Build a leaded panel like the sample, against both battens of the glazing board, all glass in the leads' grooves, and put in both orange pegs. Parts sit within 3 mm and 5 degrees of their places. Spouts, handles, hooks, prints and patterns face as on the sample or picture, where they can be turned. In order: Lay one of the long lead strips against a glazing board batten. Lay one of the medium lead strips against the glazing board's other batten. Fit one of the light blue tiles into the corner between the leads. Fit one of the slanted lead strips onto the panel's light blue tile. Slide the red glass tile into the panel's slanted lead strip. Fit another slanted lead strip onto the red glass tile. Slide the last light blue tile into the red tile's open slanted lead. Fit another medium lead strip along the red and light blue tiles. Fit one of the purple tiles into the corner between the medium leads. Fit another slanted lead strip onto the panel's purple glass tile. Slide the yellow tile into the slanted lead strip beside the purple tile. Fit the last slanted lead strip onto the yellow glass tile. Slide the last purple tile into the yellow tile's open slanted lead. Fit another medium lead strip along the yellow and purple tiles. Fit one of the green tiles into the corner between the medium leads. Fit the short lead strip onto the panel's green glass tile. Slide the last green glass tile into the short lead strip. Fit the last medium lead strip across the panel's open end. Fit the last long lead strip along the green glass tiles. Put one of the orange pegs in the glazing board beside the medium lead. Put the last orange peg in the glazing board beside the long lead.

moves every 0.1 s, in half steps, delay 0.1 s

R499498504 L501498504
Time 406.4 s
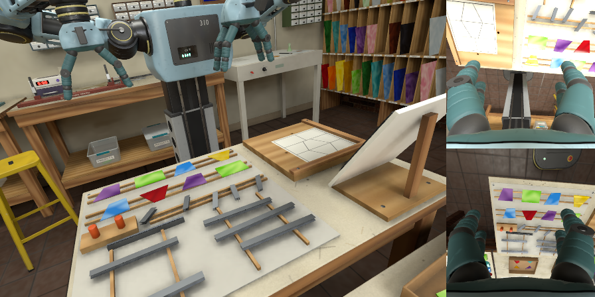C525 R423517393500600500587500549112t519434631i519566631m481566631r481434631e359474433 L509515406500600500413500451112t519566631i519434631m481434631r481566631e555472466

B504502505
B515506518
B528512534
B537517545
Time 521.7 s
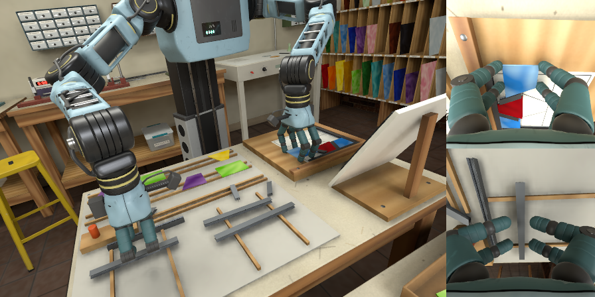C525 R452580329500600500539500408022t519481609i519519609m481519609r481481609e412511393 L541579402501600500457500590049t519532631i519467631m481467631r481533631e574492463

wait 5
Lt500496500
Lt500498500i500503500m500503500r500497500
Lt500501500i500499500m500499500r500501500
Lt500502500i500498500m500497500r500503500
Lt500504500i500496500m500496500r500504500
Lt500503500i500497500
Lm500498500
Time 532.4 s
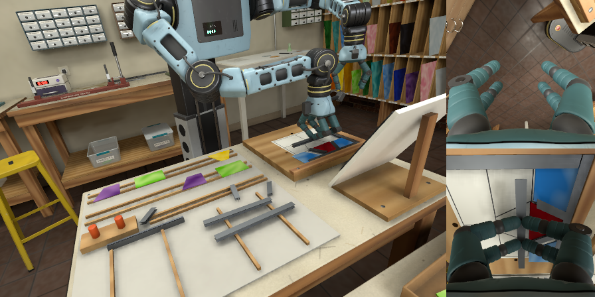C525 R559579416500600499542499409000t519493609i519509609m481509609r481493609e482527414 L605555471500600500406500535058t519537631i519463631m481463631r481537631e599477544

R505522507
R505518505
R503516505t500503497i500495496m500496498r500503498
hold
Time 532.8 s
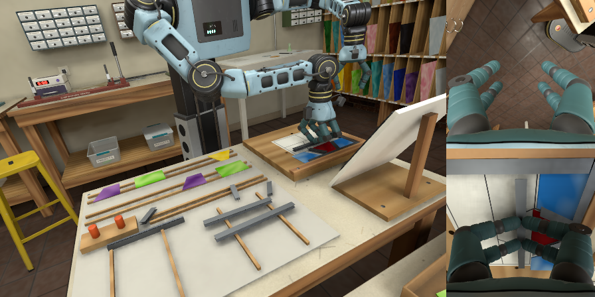C525 R560583417500600500542500409000t519493609i519509609m481509609r481493609e483527416 L605555471500600500406500535058t519537631i519463631m481463631r481537631e599477544

hold
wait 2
R498498500
hold
hold
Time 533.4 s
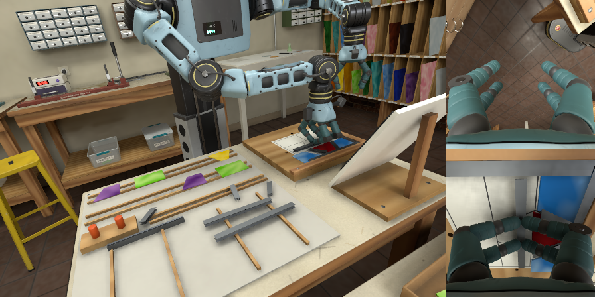C525 R560584417500600500542500409000t519492608i519509608m481509609r481492609e484527416 L605555471500600500406500535058t519537631i519463631m481463631r481537631e599477544

hold
Rt500503498i500496498r500502499
Rt500501499i500498499m500499499r500501499
Rt500499500i500501500m500501500r500499500
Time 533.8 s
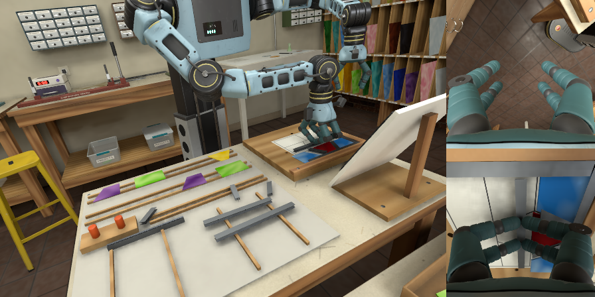C525 R560583417500600500542500409000t519492608i519509609m481509609r481492609e484527416 L605555471500600500406500535058t519537631i519463631m481463631r481537631e599477544

Rt500497500i500503500m500503500r500497500
Rt500495500i500505500m500505500r500495500
Rt500487500i500513500m500513500r500486500
R498500502i500511500m500511500r500488500
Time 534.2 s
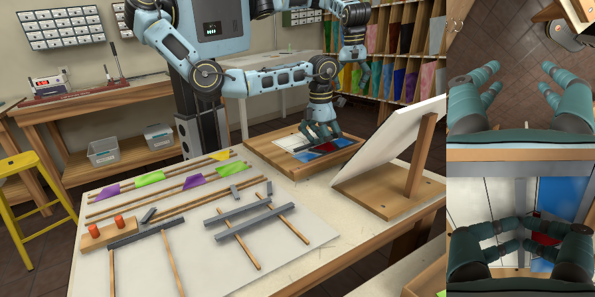C525 R560583417500600500542500409004t519491608i519510609m481510609r481491609e483527416 L605555471500600500406500535058t519537631i519463631m481463631r481537631e599477544

hold
Rr500496500
hold
hold
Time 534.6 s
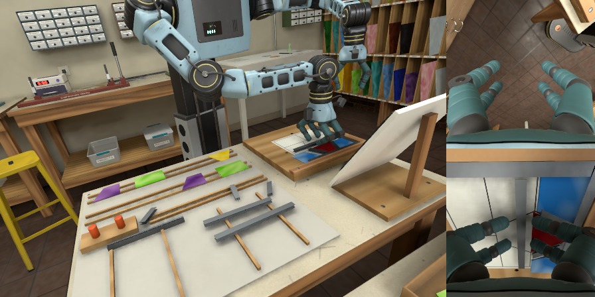C525 R560584417500600500542500409027t519478609i519522609m481522609r481478609e484527416 L605555471500600500406500535058t519537631i519463631m481463631r481537631e599477544

R496500499496500497500
R494500499493500496500
R491500496485500493500
R487498495480500490500
R485494493474498487500
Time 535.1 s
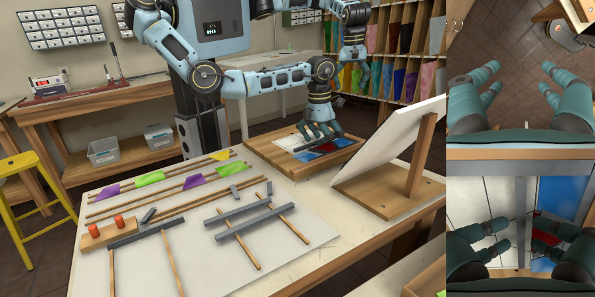C525 R560584417501600497542496409027t519478609i519522609m481522609r481478609e482528416 L605555471500600500406500535058t519537631i519463631m481463631r481537631e599477544

R484494491472500486500
R491494484478500489500
R501496476485500493500
R508498469
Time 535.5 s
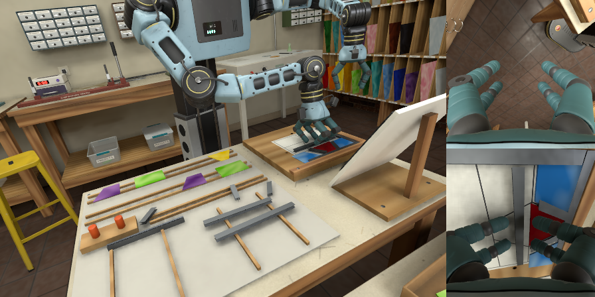C525 R558583415508598483541481411027t519478609i519522609m481522609r481478609e478530414 L605555471500600500406500535058t519537631i519463631m481463631r481537631e599477544

R511498466
R510498469
R507498475
R505500485
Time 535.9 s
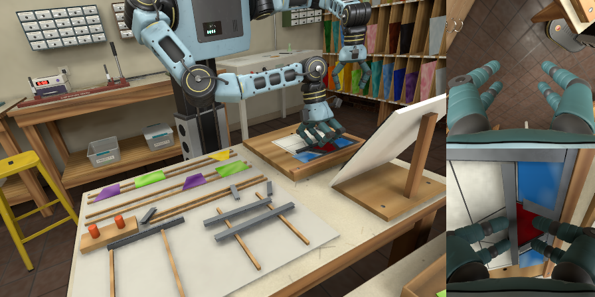C525 R560583410509597480541478412027t519478609i519522609m481522609r481478609e478529413 L605555471500600500406500535058t519537631i519463631m481463631r481537631e599477544

hold
R497496504
R491494513t500500501
R489488516
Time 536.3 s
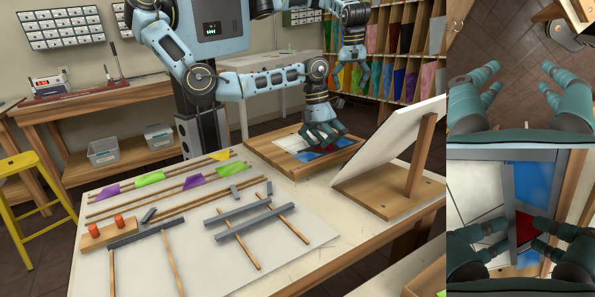C525 R561583408510597480541478412028t519478609i519522609m481522609r481478609e479528413 L605555471500600500406500535058t519537631i519463631m481463631r481537631e599477544

R489480514
R492480511
hold
hold
